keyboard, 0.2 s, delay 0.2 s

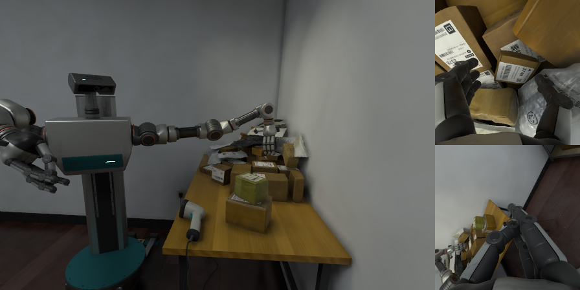R -377 186 490, 85 48 -21, -52 73 -44, 0, tips 0 25 136, 23 9 155, 0 33 156, -23 9 155. L 328 286 1230, 19 98 -3, 48 -7 87, 100, tips 0 60 145, 23 -58 147, 0 -58 147, -23 -58 147. Base. Camera 474, 1 21 98, 100 -2 0

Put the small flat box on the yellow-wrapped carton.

R> thumb 0 -2 2 L> d2 f13 w3
